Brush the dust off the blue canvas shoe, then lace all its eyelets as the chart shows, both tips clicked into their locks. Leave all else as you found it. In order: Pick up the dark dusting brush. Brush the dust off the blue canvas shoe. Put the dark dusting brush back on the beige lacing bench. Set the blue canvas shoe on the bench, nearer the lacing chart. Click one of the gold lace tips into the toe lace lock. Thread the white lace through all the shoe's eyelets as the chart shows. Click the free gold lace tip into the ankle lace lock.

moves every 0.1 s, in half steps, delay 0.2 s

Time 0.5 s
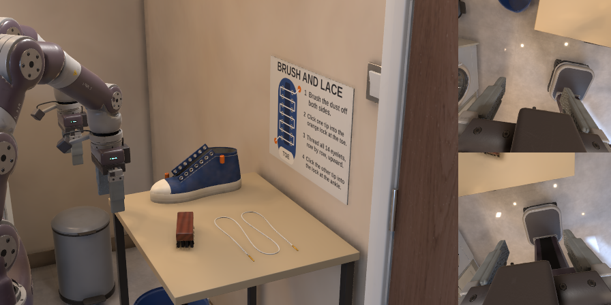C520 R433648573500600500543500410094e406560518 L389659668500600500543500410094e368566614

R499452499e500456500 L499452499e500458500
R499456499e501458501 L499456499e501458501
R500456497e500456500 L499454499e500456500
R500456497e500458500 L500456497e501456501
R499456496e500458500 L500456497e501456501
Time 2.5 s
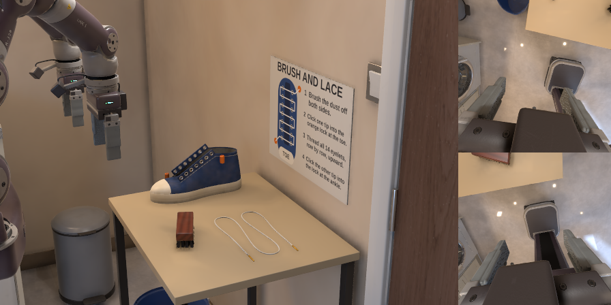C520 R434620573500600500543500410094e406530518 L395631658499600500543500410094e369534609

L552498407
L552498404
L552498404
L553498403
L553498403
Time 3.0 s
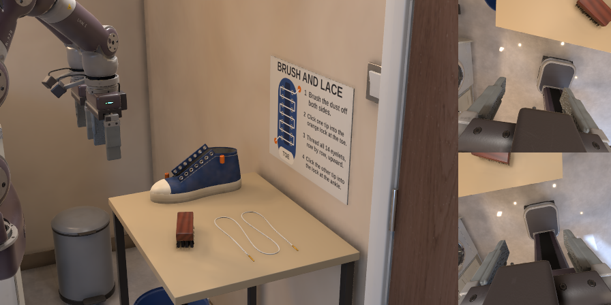C520 R434620573500600500543500410094e406530518 L410631634499600501544501410094e372530596

L553498406
L549498413
L530498442
hold
hold
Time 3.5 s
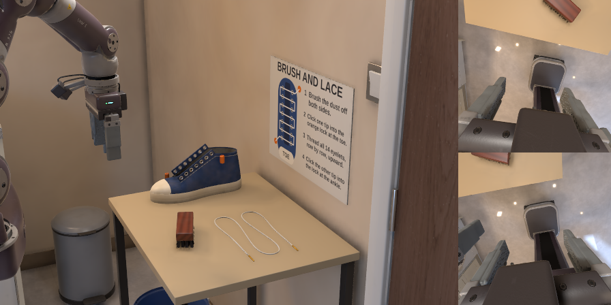C520 R434620573500600500543500410094e406530518 L423631610499600501543501410094e375529587

L499500499
hold
B503504501
B508512502
B513520504
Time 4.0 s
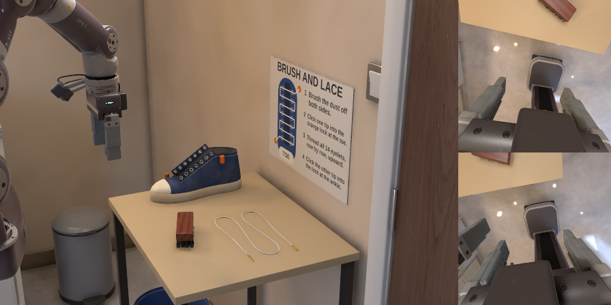C520 R434620573500600500543500410094e406530518 L424631609499600500543500410094e376529586

B518528506
B523536508
B528543509
B531548510
B534552510
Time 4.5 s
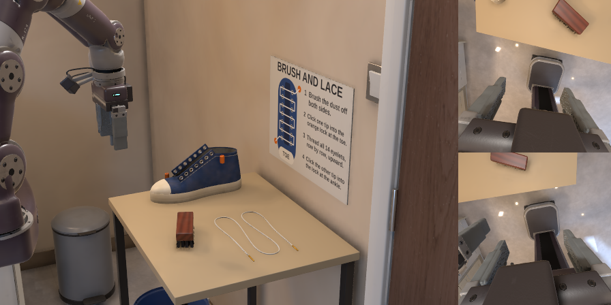C520 R435620591500600501545500411094e408530533 L424631627500600500545500411094e377529601

B536555511
B537557512
B537557512
B536556511
B535555511
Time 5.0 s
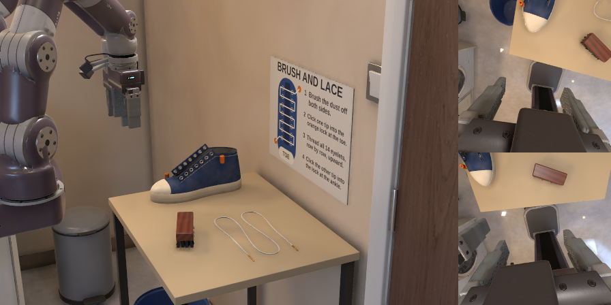C520 R436620630500600500549500413094e412530569 L424631665500600500549500413094e378529635

B533552511
B530547510
B527541508
B523534507
B518526506
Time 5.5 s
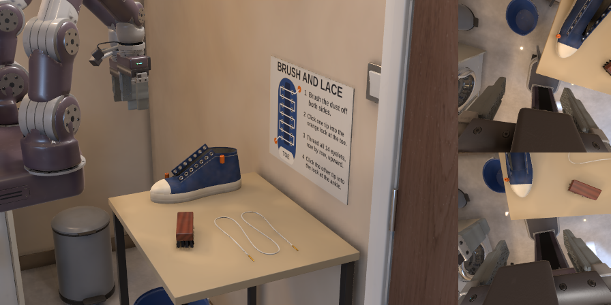C520 R436620666500600500552500415094e414529605 L422631701500600499552500415094e377529669

B512519504
L499496493 B507511502
hold
hold
hold
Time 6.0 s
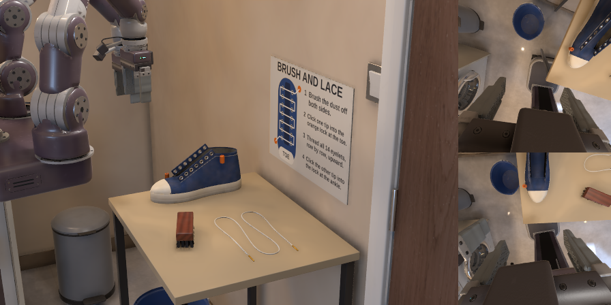C520 R435620680500600500553500415094e415529621 L421631715500600500554500416094e376529685

hold
hold
hold
hold
hold
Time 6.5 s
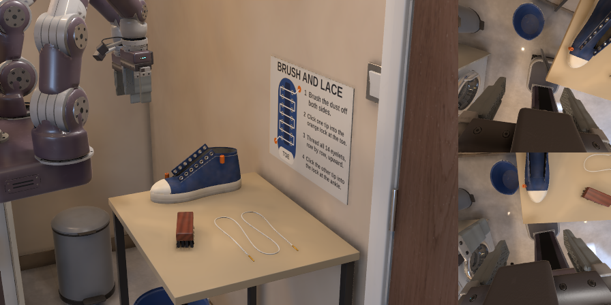C520 R435620679500600500553500415094e415530622 L422631714500600500554500416094e377529685

R514524466500486500500 L535522490500516500500
R530552437500470500500 L574546486500532500500
R542562425500464500500 L593558484500538500500
R542560425500464500500 L593556484501538499500
R537560424500464500500 L591556484500538497500
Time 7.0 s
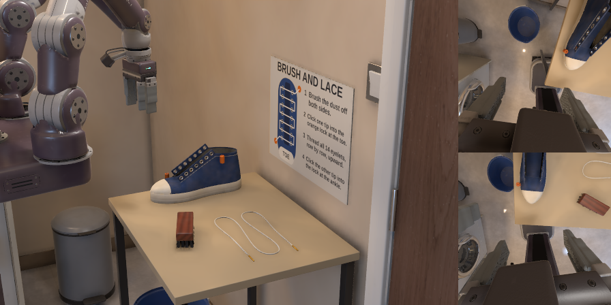C520 R440627671500600500565500424094e416529620 L431637713499600500540500409094e384533688

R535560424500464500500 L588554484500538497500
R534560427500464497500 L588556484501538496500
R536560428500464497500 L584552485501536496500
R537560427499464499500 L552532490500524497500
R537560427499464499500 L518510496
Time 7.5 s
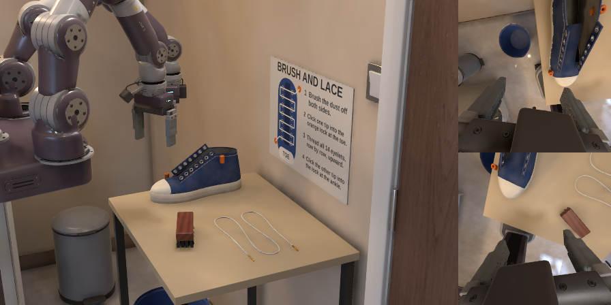C520 R450644651500600501587501450094e423532617 L456653709499600500506500400094e406548691

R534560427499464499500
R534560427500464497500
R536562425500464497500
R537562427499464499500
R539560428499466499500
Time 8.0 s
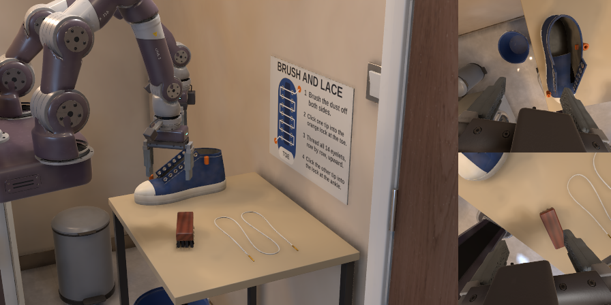C520 R461662632499600501598501482094e437539616 L460655708500600500499500400094e411553691

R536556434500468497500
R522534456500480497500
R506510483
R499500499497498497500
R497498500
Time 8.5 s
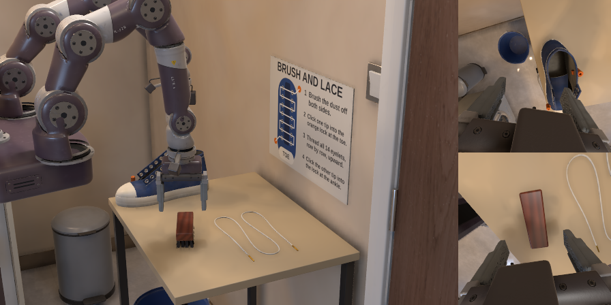C520 R469675616499600501600501507094e453550610 L461656708500600500499500400094e411553691

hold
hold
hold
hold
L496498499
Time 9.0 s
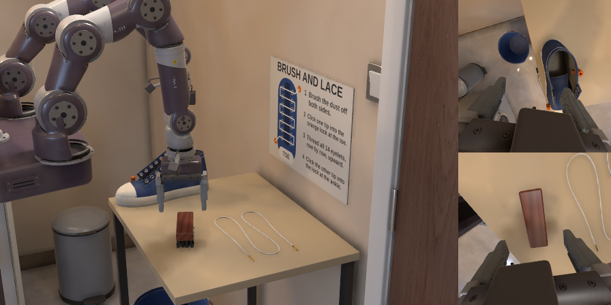C520 R469675616500600500600500508094e453550610 L461656708500600500499500400094e411553691

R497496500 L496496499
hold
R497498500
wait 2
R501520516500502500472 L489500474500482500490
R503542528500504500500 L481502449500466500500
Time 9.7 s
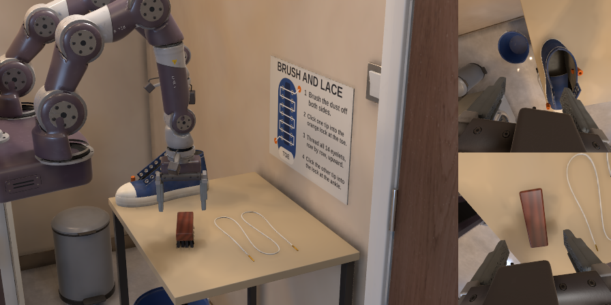C520 R469675616500600500600500508094e453549610 L460655708500600500499500400094e411552691

R503550523500504500500 L479502439500460500500
R501546513 L479504439500460500500
R499544504501502499500 L482508445499462499500
R497540503 L483514455499468499500
R497524500 L489524472499480501500
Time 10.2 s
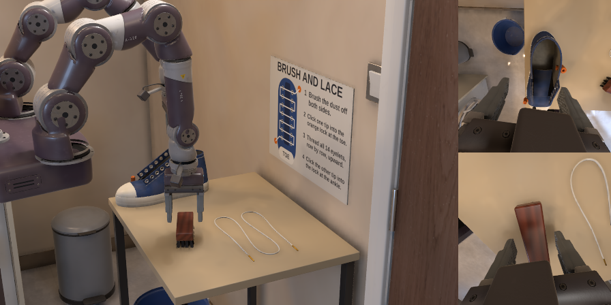C520 R470686621499600500600501505066e458558616 L456656695500600501530501405084e409549684

R497506500501500499460 L493534487
R499498501501500499460 L497540497
R499496501500500500460 L497538500
R497498500500500500490 L497522500
R497498500500500500490 L497506500500500497460
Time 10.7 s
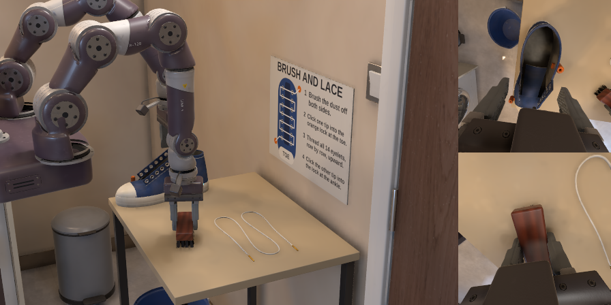C520 R470690621500600500600500505041e460564617 L455665690499600500542500409084e411553681

R497498500500500500490 L497498500500500497460
L497498500500500500460
L497498500500500500490
L497498500500500500490
L497498500500500500490
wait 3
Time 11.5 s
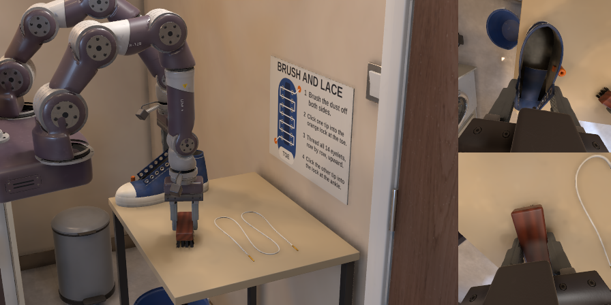C520 R470690621500600500600500505041e460564617 L455667690500600500542500409057e413554682

hold
R499468499 L497492500
R499442499500502500500 L497484500
R501440504499516501500 L501480499
R504452510497534506500 L506484497500498500500
R510464516494552508500 L516488496500494500500
R514474520493564507500 L521492493499492501500
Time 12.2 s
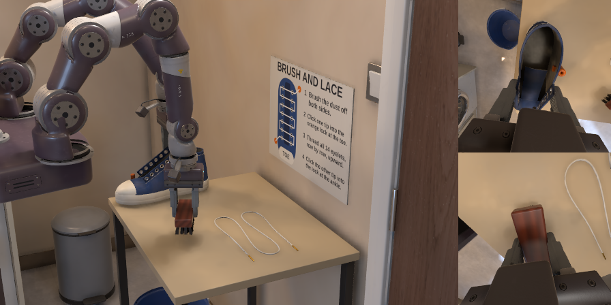C520 R470680622499600500600501496041e456556615 L455665689500600500542500409057e412553681

R514478520490570507500 L524496493500492500500
R513478518490572507500 L523496492500492500500
R513478518489572506500 L523496492500492500500
R513478521490570504500 L521496493500492500500
R517478526497558494500 L518498493500492500500
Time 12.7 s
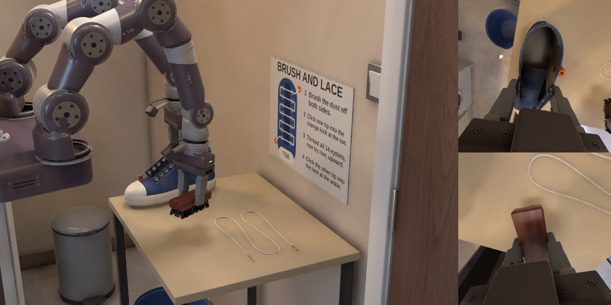C520 R474674627490599495579504438041e455552617 L461664688500600500549500413057e414555680

R521480530507542482500 L516498493500494500500
R527482538521520462500 L507502496
R529482544530502448500 L501502499
R524482538529494452500 L497502500
R520486528521494462500 L497502500
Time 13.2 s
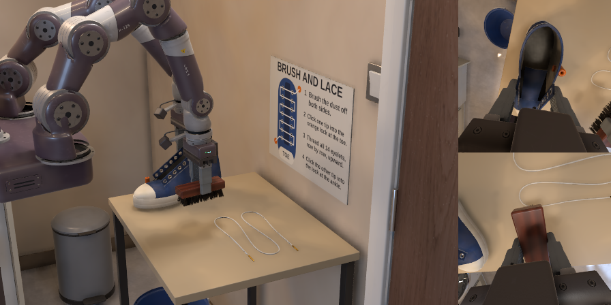C520 R481669635507600505550501413041e451549618 L466665686500600501553501415057e417558679

R517490523520496469500 L499502501
R517490523519496470500 L499502501
R515492516514498472500 L497502500
R511492517514498475500
R507492521516496479500 L496500499
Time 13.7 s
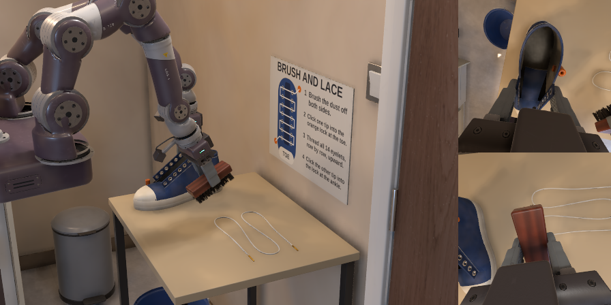C520 R487666643539589524553500415041e443549616 L466667687500600501553500415057e418559679

R508492520514496480500 L497500500
R511492517513496479500 L497502500
R510492516514498477500 L497502500500498500500
R511494523523494486500
R510498533530488499500
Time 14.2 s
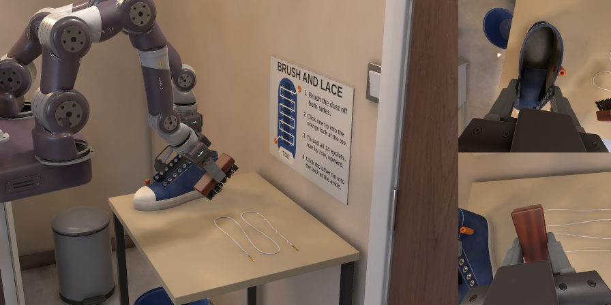C520 R490664648555576536555500416041e443553617 L466667687500600500553500415057e418560679

R501506535531484523500
R491512531529478547500
R484516527529472561500
R483520525531470568500
R483522525533470571500
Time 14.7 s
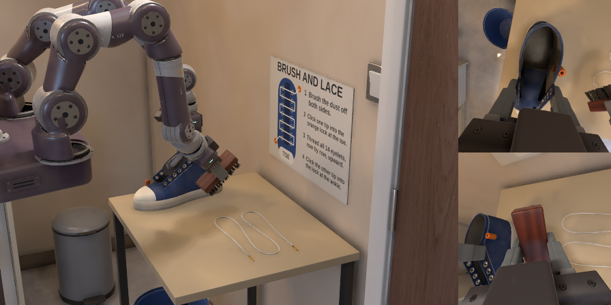C520 R491666656534571561562532428041e452558614 L466667687500600500553500415057e418560680

R483522523533470571500
R483522523535470570500
R484522524535470570500
R486522525533474562500
R486522528529480553500
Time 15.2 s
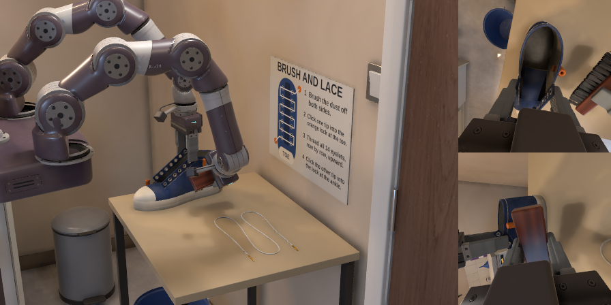C520 R487672663472550582538584462041e474576609 L466667687500600500553500415057e418560680

R484522535521488536500e491620517 Le504504501
R484522544510496516500
R488516537503500503500
R494508520
hold
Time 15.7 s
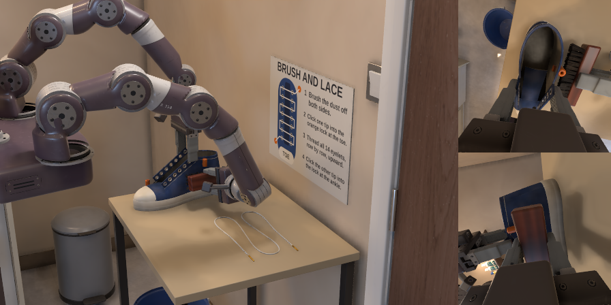C520 R483678673447520582511598483041e478608613 L466667687500600500553500415057e418559679

hold
hold
R497498503
R494498506
R493498510
R493498510
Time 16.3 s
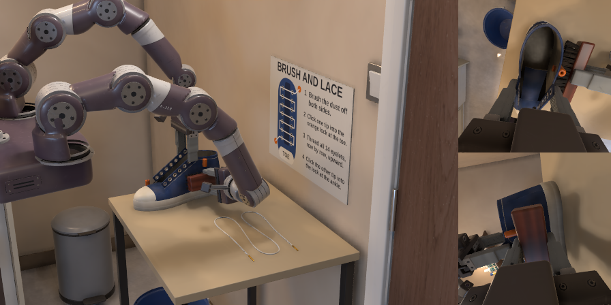C520 R483679674448521583511598483041e477609615 L466667687500600500553500415057e418560679

R493498510
R493498510
R497498500 L497496500500500500500
hold
hold
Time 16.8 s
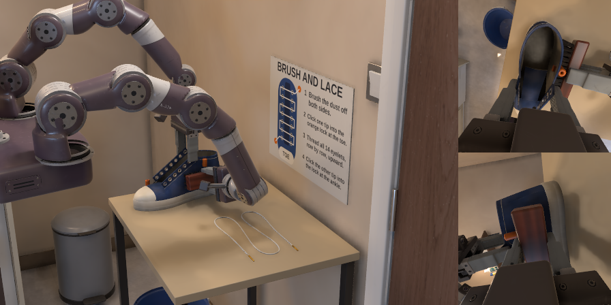C520 R481679676448521583511598483041e477609616 L466667687500600500553500415057e418560680

hold
hold
hold
R476496487
R452496474
R441498468
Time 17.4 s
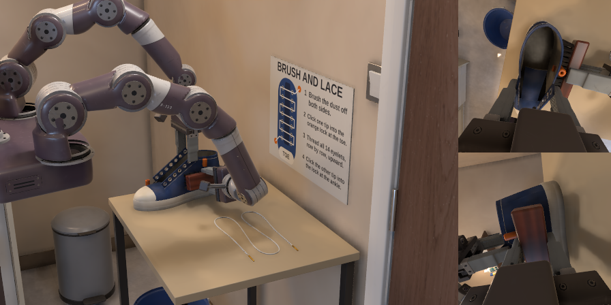C520 R481679676448521583511598483041e477609616 L466667687500600500553500415057e418559679

R446498474
R484498498
R525498523
R548500537
R544500533
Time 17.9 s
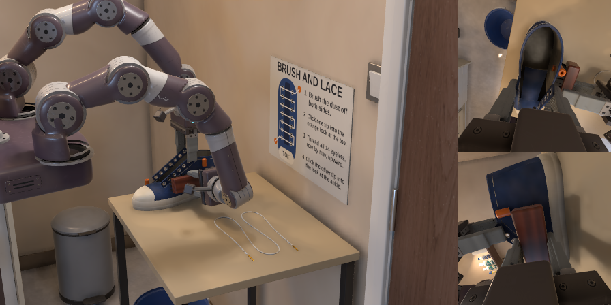C520 R473679671447521582511598482041e476603614 L466667687499600501552501415057e418559679

R506498509
R466498483
R445498470
R448498473
R484498498
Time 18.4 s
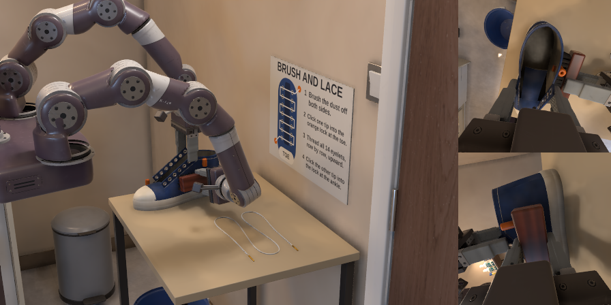C520 R476679672448521583511598482041e477606615 L466667687499600501553501415057e418559679

R525498523
R548498537
R546500536
R528498523
hold
